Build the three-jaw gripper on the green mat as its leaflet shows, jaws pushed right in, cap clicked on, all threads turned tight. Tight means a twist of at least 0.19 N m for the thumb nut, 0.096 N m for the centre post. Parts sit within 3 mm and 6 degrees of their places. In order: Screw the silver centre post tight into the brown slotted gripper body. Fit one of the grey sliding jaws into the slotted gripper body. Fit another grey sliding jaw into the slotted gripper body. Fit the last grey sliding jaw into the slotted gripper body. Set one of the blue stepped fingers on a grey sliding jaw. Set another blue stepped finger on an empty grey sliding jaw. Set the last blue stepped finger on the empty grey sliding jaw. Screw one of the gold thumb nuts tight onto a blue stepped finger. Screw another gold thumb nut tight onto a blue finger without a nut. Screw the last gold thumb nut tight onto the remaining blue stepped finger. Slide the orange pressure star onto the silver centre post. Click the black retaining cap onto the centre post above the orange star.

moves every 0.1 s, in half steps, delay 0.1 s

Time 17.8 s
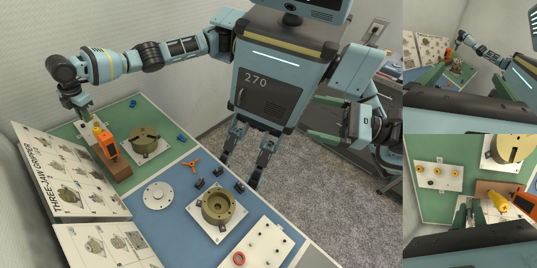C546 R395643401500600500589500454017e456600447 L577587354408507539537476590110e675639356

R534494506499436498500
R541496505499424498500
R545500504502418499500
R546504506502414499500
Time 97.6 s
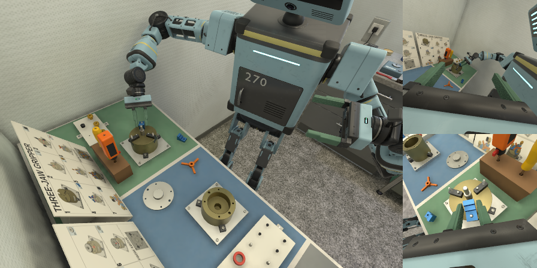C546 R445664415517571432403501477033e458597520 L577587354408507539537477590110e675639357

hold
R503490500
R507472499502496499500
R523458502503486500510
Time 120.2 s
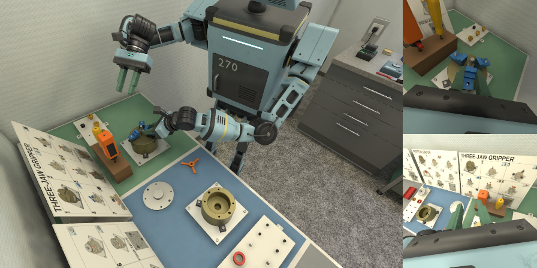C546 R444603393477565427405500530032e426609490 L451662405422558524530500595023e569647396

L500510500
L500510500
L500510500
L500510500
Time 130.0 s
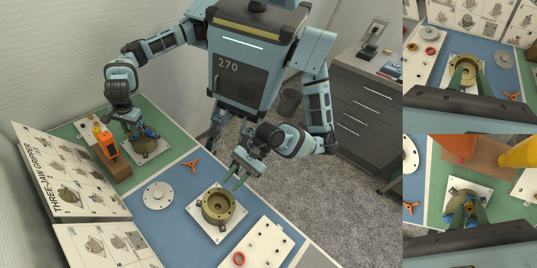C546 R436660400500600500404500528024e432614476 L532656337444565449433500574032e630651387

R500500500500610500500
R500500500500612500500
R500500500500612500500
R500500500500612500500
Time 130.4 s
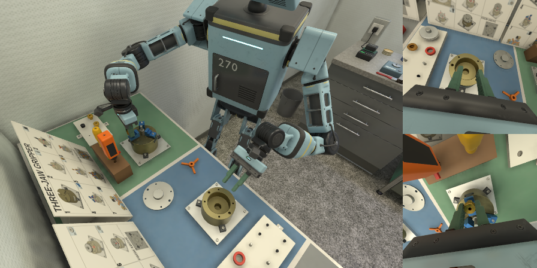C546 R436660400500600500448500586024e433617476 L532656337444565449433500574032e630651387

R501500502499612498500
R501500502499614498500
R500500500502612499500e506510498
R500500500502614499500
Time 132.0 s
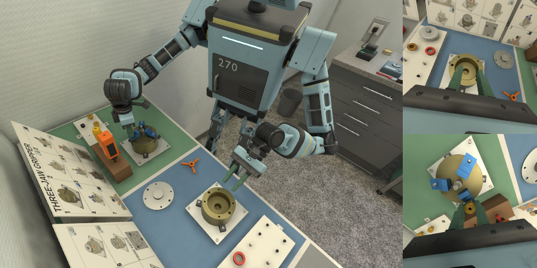C546 R436660400500600500533500406024e443632472 L532656337444565449433500574032e630651387

R503500500500614500500e503502500
R503500500502614499500e501500502
R503500500500612497500e500500500
R503500500502604499500e500502500
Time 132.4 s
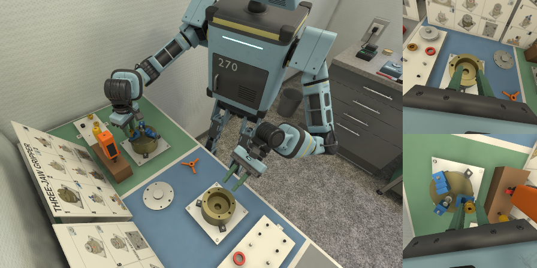C546 R436660400500600500451500413024e444633471 L532656337444565449433500574032e630651387

R503500500500566500500
R503500500500524500500
hold
hold
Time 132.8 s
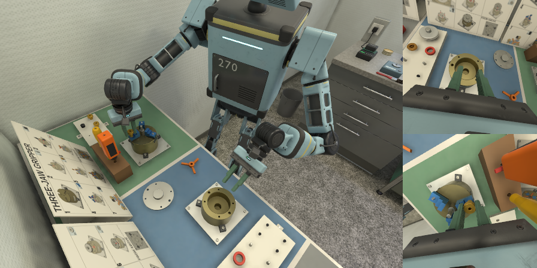C546 R436660400500600500415500447024e444634471 L532656337444565449433500574032e630651387

R502500499500454500510e469464516
R500500500500408500507e444430526
R497498503500392500500e448426525
R497500503500390497500
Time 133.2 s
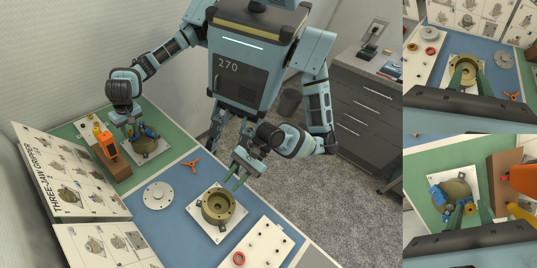C546 R436660400499600500436499423034e439626474 L532656337444565449433500574032e630651387

R497498500499388498500
R500500500500388500500
R500498500500390500500e490478503
R500500500500390500500
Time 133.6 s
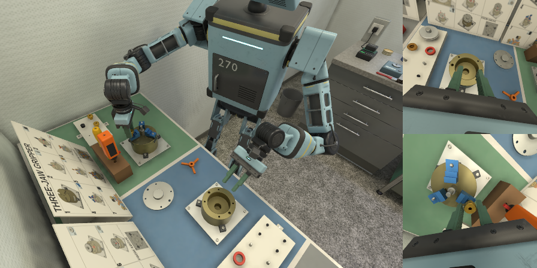C546 R436660401500600500513500401031e435620476 L532656337444565449433500574032e630651387

R497498500500390500500
R500500500500390500500
R500500500500392500500
R500500500498392501500
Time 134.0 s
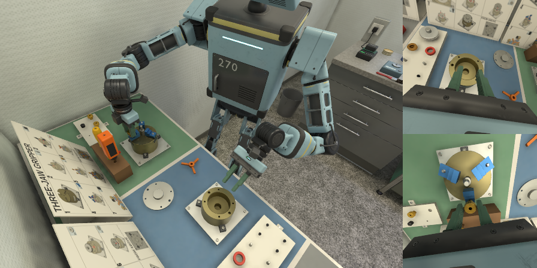C546 R436660400501600500581499442031e433616476 L532656337444565449433500574032e630651387

R499500498498390501500
R500500500500388500500e494482499
R500500500501390502500
R500498500500390503500
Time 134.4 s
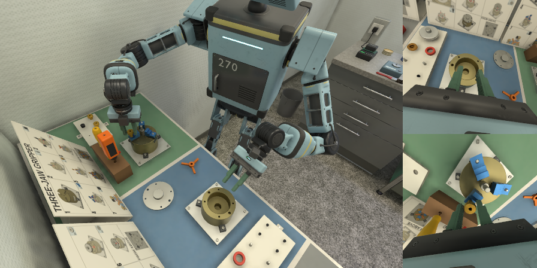C546 R436660400501600500598499519031e432614477 L532656337444565449433500574032e630651387

R500500500500392500500
R498500501500392500500
R498500501500390500500
R500500500500390500500
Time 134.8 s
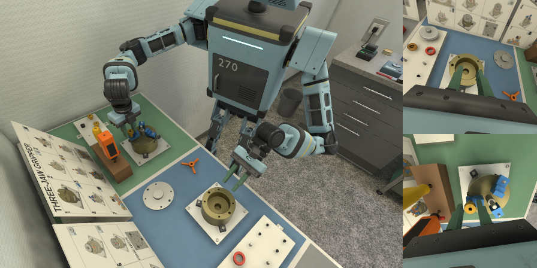C546 R436660401501600500545500589031e431611477 L532656337444565449433500574032e630651387

R500500497498390501500e497484500
R499500498500390503500
R500498500500390503500
R501500502500390500500
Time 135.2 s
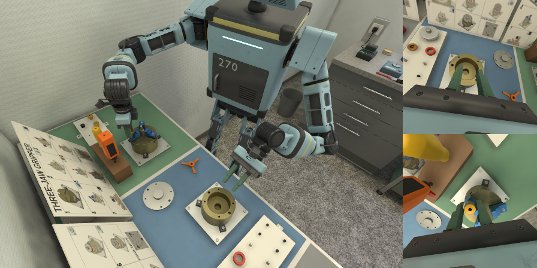C546 R436660400500600500475500597031e431609477 L532655337443564448433500574032e630651387

R500500500500390500500
R499500498500398500500
R500500500500436500500
R500500500500476500500
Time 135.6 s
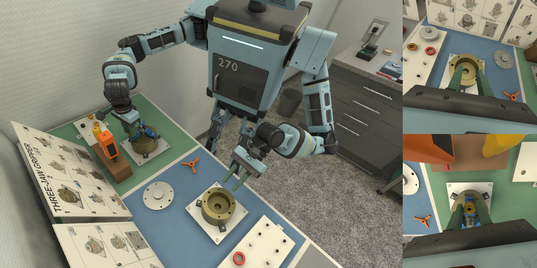C546 R436660400501600500413501550031e430608477 L532656337444565449433500574032e630651387

hold
R500500500
R500500500500508500482
R500500500500546500500
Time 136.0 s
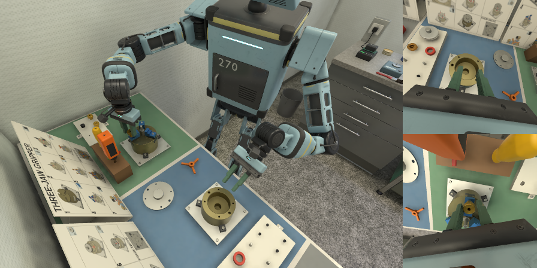C546 R436660400501600500409501541031e430608477 L532656337444565449433500574032e630651387

R500500500500586500500e498500501
R500500500500606500500
R500500500500610500500
R500500500499612498500
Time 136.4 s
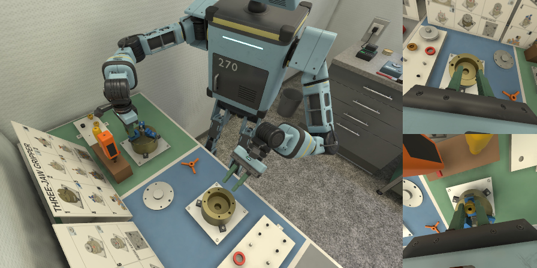C546 R436660400500600500441500581024e430608477 L532656337444565449433500574032e630651387

R500500500499610498500
R500500500500610500500
R502500499500610500500e502504499
R502500499499610498500
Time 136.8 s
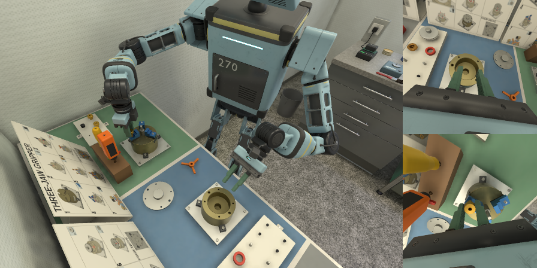C546 R436660401500600500520500598024e431611477 L532656337444565449433500574032e630651387

R500500500499610498500
R500500500499610498500
R502500499500610500500
R500500497500612500500e504508499
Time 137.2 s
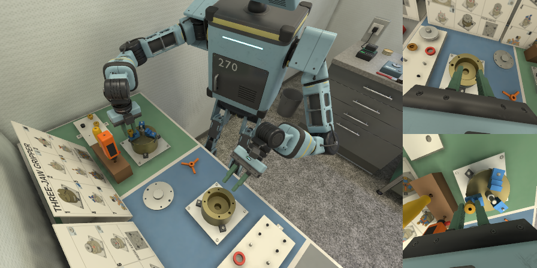C546 R436660401501600500585499553024e432613477 L532656337444565449433500574032e630651387

R499500498499610498500
R500500500499612498500
R501500502500610500500
R501500502500610500500
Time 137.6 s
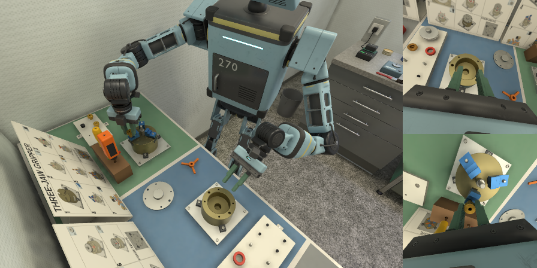C546 R436660400500600500593499464024e433616476 L532656337444565449433500574032e630651387

R500500500502610499500e503508497
R500500500502610499500
R501500502502610499500
R501500502500610500500
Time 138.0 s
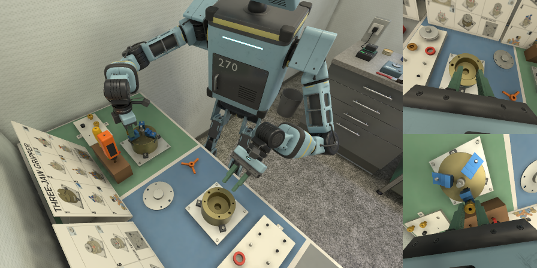C546 R436660400501600500547500412024e434617476 L532656337444565449433500574032e630651387

R500500503500610500500
R500500503502610499500e506512498
R501500502502610499500
R500500500502612499500
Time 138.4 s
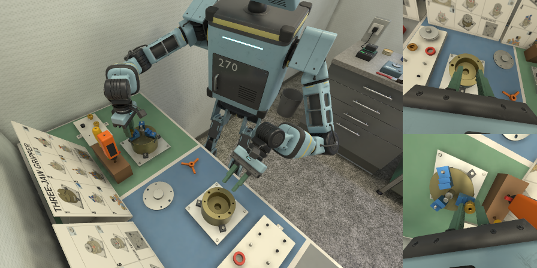C546 R436660400501600499458500409024e436622475 L532656337444565449433500574032e630651387

R500500503502602499500
R500500503500564500500
hold
R501500502503504500500
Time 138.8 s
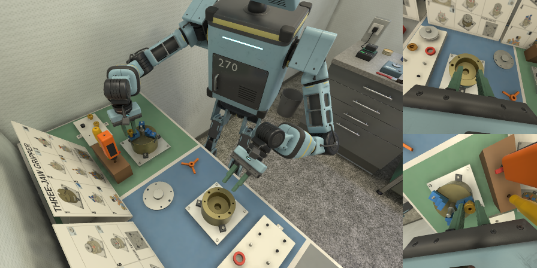C546 R436660400500600499415500447024e437625475 L532656337444565449433500574032e630651387

hold
hold
R501500502500452500510
R500500500500406500507e489480506
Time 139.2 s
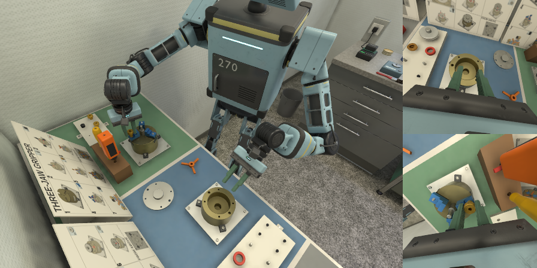C546 R436660400500600500414500449024e437625475 L532656337444565449433500574032e630651387

R498500501500388500500
R500498500500388500500
R500502500500388500500
R499500498500388500500
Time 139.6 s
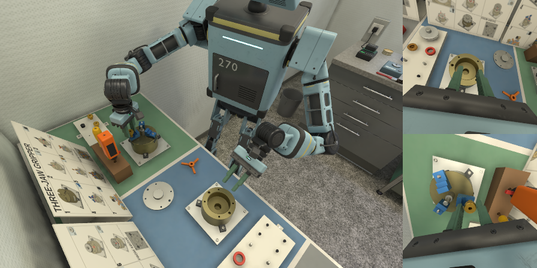C546 R436660401500600500472500404031e435621476 L532656337444565449433500574032e630651387

R500498500500386500500e491478502
R500498500500388500500
R499498498500388500500
R500502500500388500500
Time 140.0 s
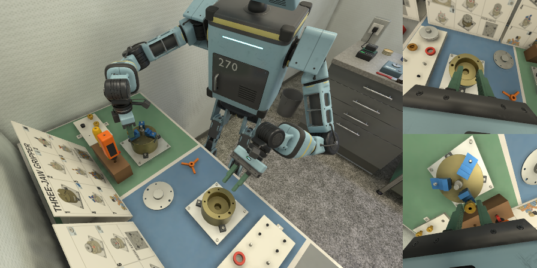C546 R436660400500600500553499415031e433617476 L532655337443564449433500574032e630651387

R500500500498386501500
R500500500498386501500
R500500500501388502500
R500498500501390502500e493482501
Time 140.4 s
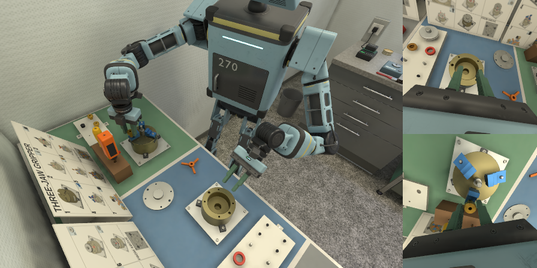C546 R436660400501600499599499483031e433615477 L532656337444565449433500574032e630651387

R500498500500388500500
R498500501500388500500
R497500500498388501500
R500500500498386501500
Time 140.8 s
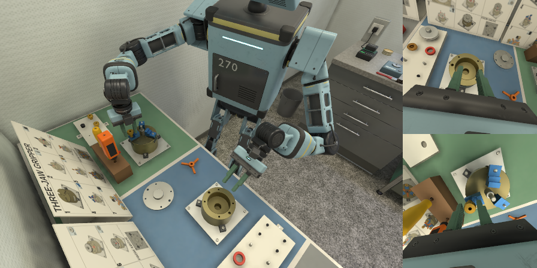C546 R436660401501600500579500561031e431612477 L532656337444565449433500574032e630651387

R500500500500386500500
R500498500501388502500e496484498
R500500500501388502500
R500500500500388500500
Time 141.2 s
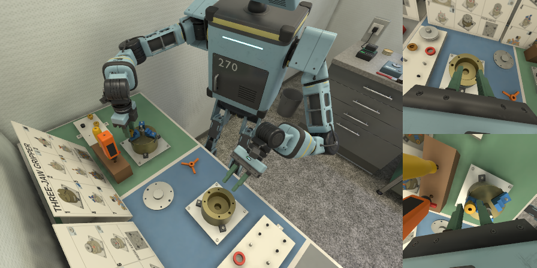C546 R436660401500600500497500600031e431609477 L532656337444565449433500574032e630651387

R499500498498388501500
R499500498498386501500
R500500500500386500500
R500500500500396500500
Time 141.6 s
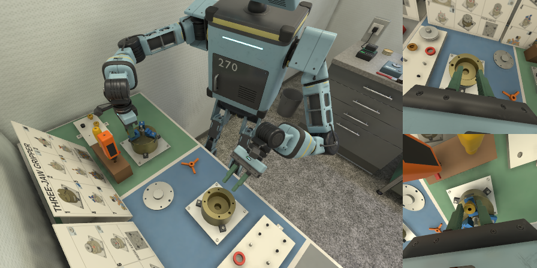C546 R436660400500600500431501572031e430608477 L532656337444565449433500574032e630651387

R500500500500434500500e498488501
R500500500500474500500
R500498500
hold
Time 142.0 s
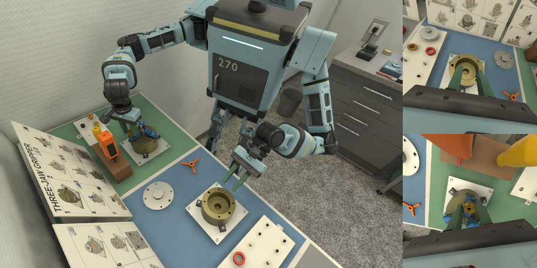C546 R436660400501600500405501530031e430606477 L532655337444564448433500574032e630651387

hold
hold
R500500500500548500482
R500500500500594500500
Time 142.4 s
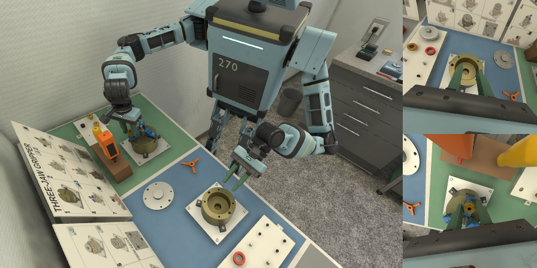C546 R436660400501600500406501533031e430606477 L532656337444565449433500574032e630651387

R500500500500610500500
R500500500500612500500
R500500500500612500500
R500500500500612500500e500504500
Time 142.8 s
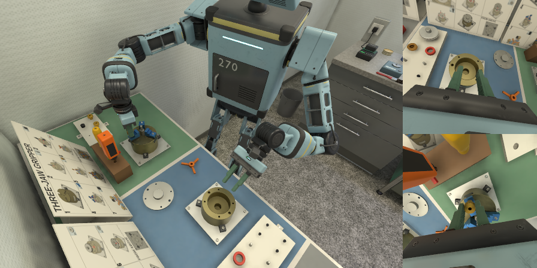C546 R436660401500600500460500592024e431609477 L532656337444565449433500574032e630651387

R500500500499614498500
R499500498499614498500
R499500498500614500500
R500500500500612500500
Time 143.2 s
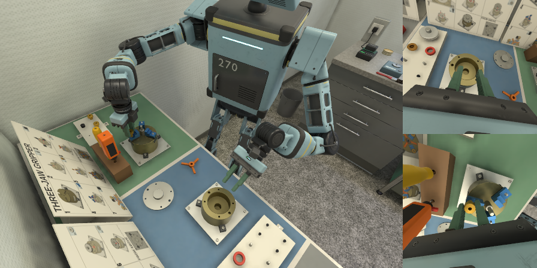C546 R436660401501600500541499591024e431610477 L532656337444565449433500574032e630651387

R500500500500612500500e501506502
R500500500500612500500
R500500500500614500500
R500500500500612500500
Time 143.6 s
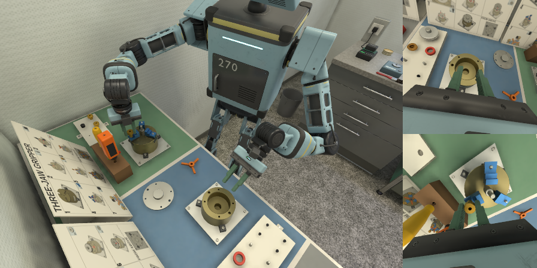C546 R436660400501600500598499521024e432613476 L532656337444565449433500574032e630651387

R500500500500612500500
R500500500500612500500e503508500
R500500500500612500500
R500500500500614500500
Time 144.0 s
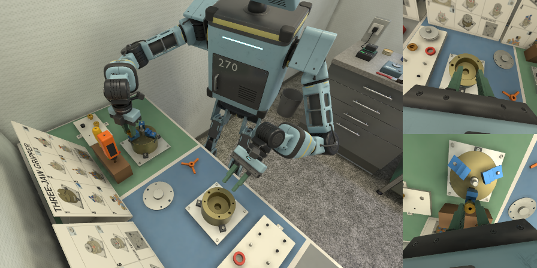C546 R436660400501600500587499450024e432615476 L532656337444565449433500574032e630651387

R500500500500612500500
R501500502500612500500
R501500502500614500500e507510499
R501500502502612499500
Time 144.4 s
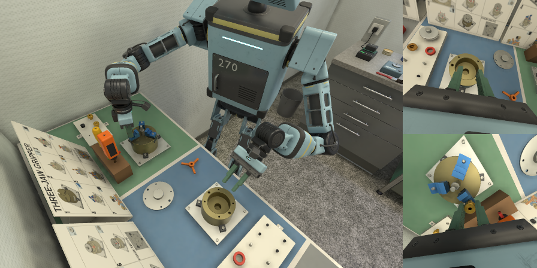C546 R436660400500600499521499402024e434619476 L532656337444565449433500574032e630651387

R498500501502612499500
R498502501502612499500
R501500502500614500500
R501500502500606500500e506514498
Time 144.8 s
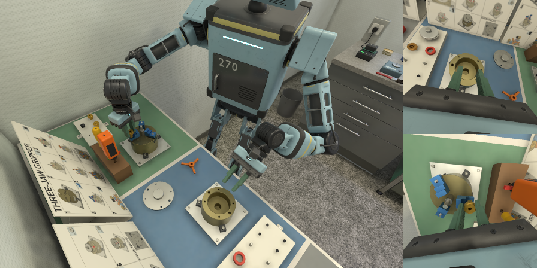C546 R436660400501600500442500419024e436622475 L532656337444565449433500574032e630651387

R501500502502566499500
R501500502502524499500
hold
hold
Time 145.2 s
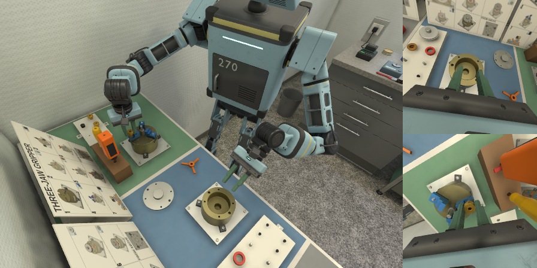C546 R436660400500600499415500448024e437624475 L532656337444565449433500574032e630651387

R501500502500452500510
R500500500500406500507
R498500501500390500500
R498500501500388500500
